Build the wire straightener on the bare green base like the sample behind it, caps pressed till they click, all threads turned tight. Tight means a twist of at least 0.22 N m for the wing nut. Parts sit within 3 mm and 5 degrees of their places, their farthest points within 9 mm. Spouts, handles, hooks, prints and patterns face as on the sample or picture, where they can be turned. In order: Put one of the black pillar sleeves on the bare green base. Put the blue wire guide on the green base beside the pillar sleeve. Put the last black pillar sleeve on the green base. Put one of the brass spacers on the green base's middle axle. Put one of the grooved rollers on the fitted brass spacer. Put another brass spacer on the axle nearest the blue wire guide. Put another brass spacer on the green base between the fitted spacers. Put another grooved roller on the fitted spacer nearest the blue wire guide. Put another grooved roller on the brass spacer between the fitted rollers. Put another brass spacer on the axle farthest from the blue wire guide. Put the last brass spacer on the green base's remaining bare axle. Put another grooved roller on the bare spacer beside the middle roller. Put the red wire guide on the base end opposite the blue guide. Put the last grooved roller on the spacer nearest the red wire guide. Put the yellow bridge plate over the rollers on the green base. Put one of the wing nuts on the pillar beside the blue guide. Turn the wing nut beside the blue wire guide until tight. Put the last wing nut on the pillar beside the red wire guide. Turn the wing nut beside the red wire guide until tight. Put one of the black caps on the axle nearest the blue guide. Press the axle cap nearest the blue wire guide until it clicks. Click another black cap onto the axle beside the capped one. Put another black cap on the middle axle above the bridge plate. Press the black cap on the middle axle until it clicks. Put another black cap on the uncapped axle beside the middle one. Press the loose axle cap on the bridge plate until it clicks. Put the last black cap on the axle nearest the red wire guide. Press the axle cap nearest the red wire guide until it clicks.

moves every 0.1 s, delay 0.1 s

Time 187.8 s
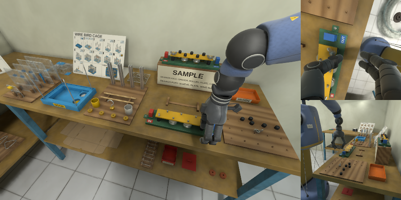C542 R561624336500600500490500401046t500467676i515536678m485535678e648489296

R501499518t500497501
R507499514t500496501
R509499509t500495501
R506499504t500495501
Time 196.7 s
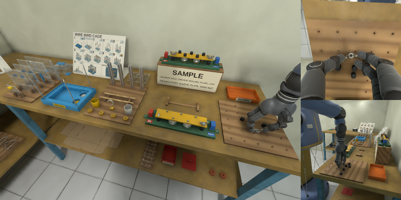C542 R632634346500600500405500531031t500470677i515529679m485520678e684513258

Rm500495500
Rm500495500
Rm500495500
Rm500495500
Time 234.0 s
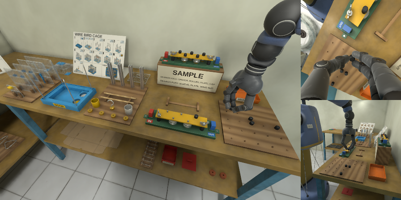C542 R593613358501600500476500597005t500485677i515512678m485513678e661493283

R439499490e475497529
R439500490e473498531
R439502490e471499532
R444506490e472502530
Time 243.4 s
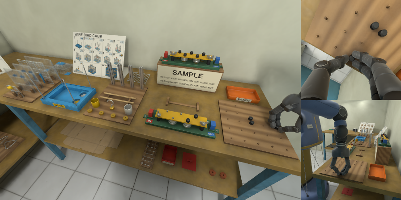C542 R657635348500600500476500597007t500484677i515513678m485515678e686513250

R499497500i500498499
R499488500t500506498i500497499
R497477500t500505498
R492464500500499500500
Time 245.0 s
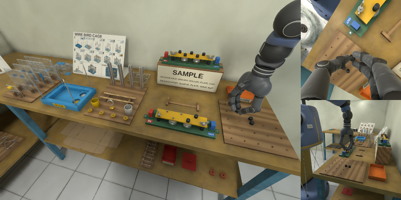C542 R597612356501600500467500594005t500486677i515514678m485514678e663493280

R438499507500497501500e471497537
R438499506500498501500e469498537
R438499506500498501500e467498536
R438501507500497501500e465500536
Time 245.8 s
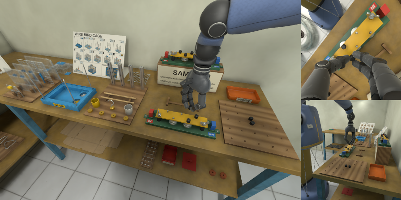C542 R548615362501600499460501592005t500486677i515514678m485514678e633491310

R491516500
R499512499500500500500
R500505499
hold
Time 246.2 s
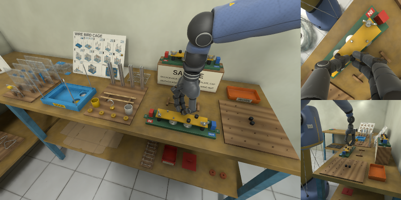C542 R544621362500600500459500591005t500486677i515514678m485514678e632495313

hold
hold
R499501499
R500503499
R500504499
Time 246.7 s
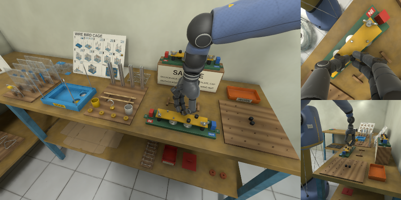C542 R544622362500600500459500591005t500486677i515514678m485514678e632495314

R499504500
R499504500
R499504499
R499504499
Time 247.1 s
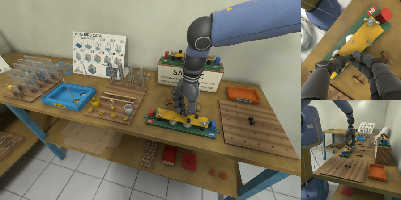C542 R545624362500600500459500591005t500486677i515514678m485514678e633497314

R499503499
hold
hold
Rt500503499i500498499m500497499
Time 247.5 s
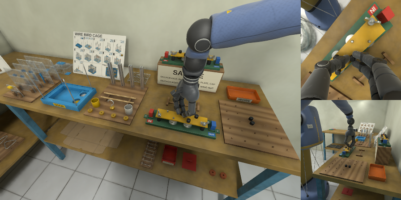C542 R545625362500600500459500591006t500486677i515514678m485514678e633497315

Rt500499500i500500501m500499500
R499500499t500498500i500502500m500502500
R499498499t500497500i500503500m500503500
R499491499t500497500i500504500m500504500e501494496
R498485501t500497500i500504500m500504500e500491495
R495486507t500496500e495494500
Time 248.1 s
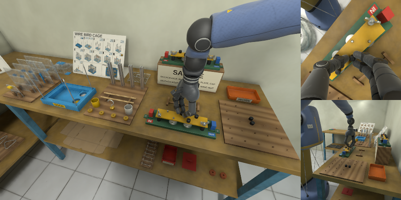C542 R545623362500600500459500591012t500483677i515517678m485517678e632495313

R492492513i500501500m500501500e492499505
R492500514t500499500e493502507
R494505511
R497506506
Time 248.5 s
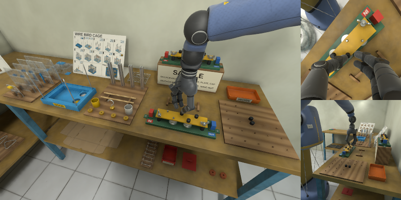C542 R542621367500600500459500591017t500479677i515519678m485519678e629495316

R498507502t500503499
R498510500
R498512501t500505499
Rt500506498
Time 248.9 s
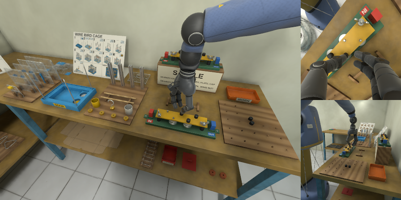C542 R542622368501600499459502591020t500477677i515519678m485519678e628496318

Rt500506499
Rt500507499
Rt500508499
R498508501t500505499i500503500m500503500
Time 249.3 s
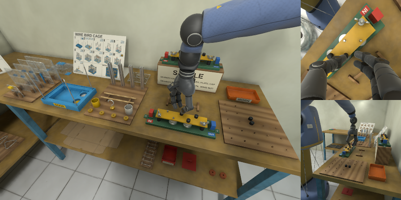C542 R542622369501600498459503591020t500476677i515519678m485519678e627496318

R498502501
R499494501t500506499
R503487500m500501500
R509482499502499501500e513491486
R524484497501498501500t500499500e521491480
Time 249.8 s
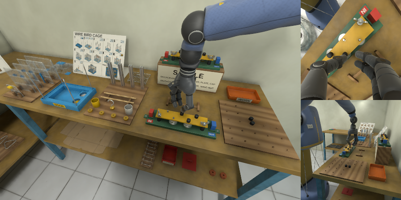C542 R543619368501600499459501591018t500481676i515522678m485522678e630493314

R539489496501497500500t500496501e530495475
R550494496500496500500e536499471
R556497496500495500500t500497501e537502469
R557498497500495500500e537503468
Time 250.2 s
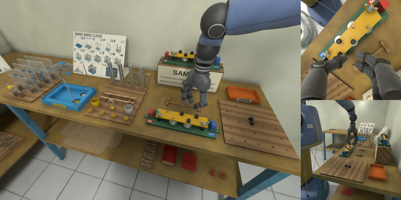C542 R564615367500600500453500588021t500478677i515522678m485522678e644492302

R557499496500496499500t500499500e534504469
R557499496500496499500e531505469
R557499496500495499500e530505468
R558498496500495499500e528505469
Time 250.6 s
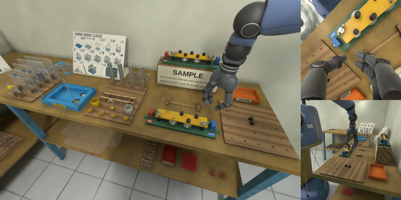C542 R589615365499600500447500585022t500477677i515522678m485522678e658493288

R558498496500496499500e525505470
R558499496500496499500e523506471
R557501496500495499500e521507472
R556504497500495499500e520509475
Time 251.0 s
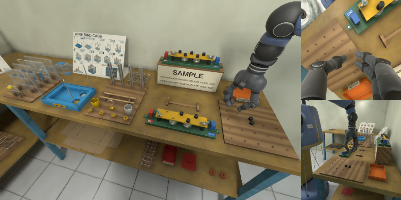C542 R611615364499600500442500582022t500477677i515522678m485522678e668495275

R553509497500496499500e518512480
R541518497500497499500e515514487
R527525498501497499500e511516495
R513524499
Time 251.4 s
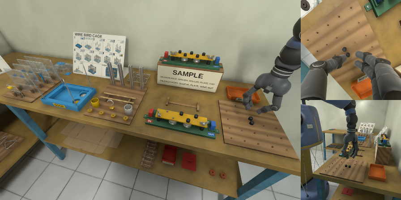C542 R632622363499600500438500578022t500477677i515522678m485522678e674501268

R503518500
R498510499500500499500
R498504499
hold
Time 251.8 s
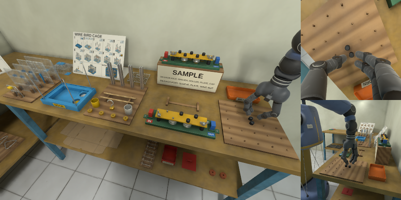C542 R634629363500600500437500577022t500477677i515522678m485522678e675504269

hold
hold
R499505500
R499511500e505516504
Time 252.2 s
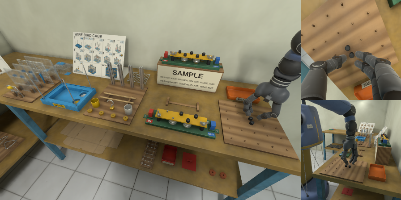C542 R634631363500600500437500577022t500477677i515522678m485522678e675504270

R499514500e509525504
R499512499e507520503
R499507499e504512502
Re501505501
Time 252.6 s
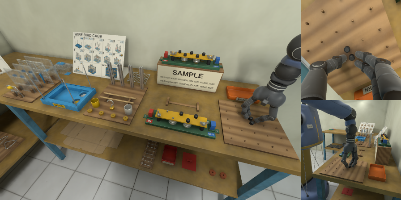C542 R634635363500600500437500577022t500477677i515522678m485522678e677511271

hold
hold
Rt500504500i500496500m500495500
Rt500505500i500495500
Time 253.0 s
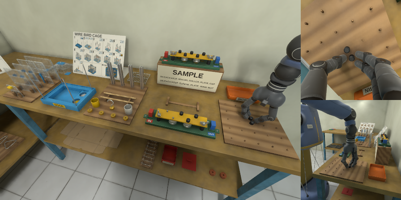C542 R634635363500600500437500577021t500477677i515521678m485521678e677511271

Rt500505500i500495500m500495500
Rt500505500i500495500m500495500
Rt500505500i500495500m500495500
Rt500505500i500495500m500495500
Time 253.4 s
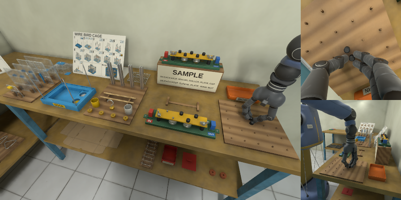C542 R634635363500600500437500577009t500484677i515515678m485515678e677511271

Rt500500499i500499500m500494500
Rt500503499i500498499m500498499
Rt500506497i500496498m500497498
hold
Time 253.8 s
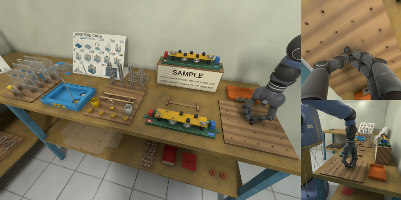C542 R634635363500600500437500577006t500485676i515514678m485513678e677511271

R499497499t500505498i500497499
R499488499t500504499
R497477499
R492464499
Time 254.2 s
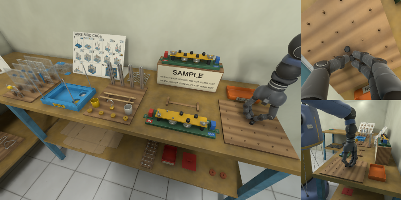C542 R634631362500600500437500577006t500485677i515514678m485513678e677509269

R484457499500501499500e492479498
R468458498t500505498e487477505
R454466497499501500500i500496499e485480511
R444479496499502500500i500496498m500496498e484487518
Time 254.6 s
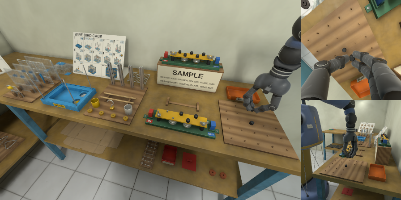C542 R619613362500600500438500579006t500485676i515514678m485513678e673500270

R440490496t500505498i500495498e483492523
R438497496e481495527
R438499495500501501500m500497499e480496528
R437499495500502501500e478497530
